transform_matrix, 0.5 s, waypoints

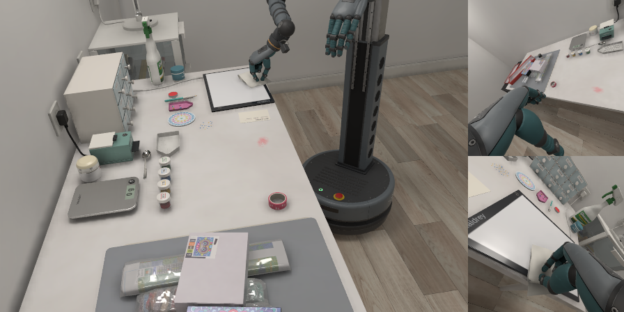R 257 -285 763, -10 -10 -99, 64 -77 1, 0, tips 15 38 123, 16 58 125, 6 44 72, -10 41 64, -21 39 58. L 478 150 1049, 0 0 -100, -100 0 0, 96, tips 15 12 123, 21 -106 124, 4 -106 125, -13 -107 122, -28 -104 102. Camera 1471 609 1459, -61 -54 -58, -61 78 -9
right matrix: 0.760 0.643 -0.100 0.257 0.635 -0.766 -0.096 -0.285 -0.138 0.009 -0.990 0.763; gripper: 0.000; thumb: 0.015 0.038 0.123; index: 0.016 0.058 0.125; middle: 0.006 0.044 0.072; ring: -0.010 0.041 0.064; little: -0.021 0.039 0.058
left matrix: 0.001 -1.000 -0.002 0.478 -1.000 -0.001 0.001 0.150 -0.001 0.002 -1.000 1.049; gripper: 0.096; thumb: 0.015 0.012 0.123; index: 0.021 -0.106 0.124; middle: 0.004 -0.106 0.125; ring: -0.013 -0.107 0.122; little: -0.028 -0.104 0.102

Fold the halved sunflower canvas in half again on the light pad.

right matrix: 0.745 0.632 -0.214 0.252 0.654 -0.755 0.044 -0.280 -0.133 -0.173 -0.976 0.764; thumb: 0.015 0.037 0.124; index: 0.015 0.058 0.125; middle: 0.006 0.043 0.073; little: -0.021 0.040 0.057
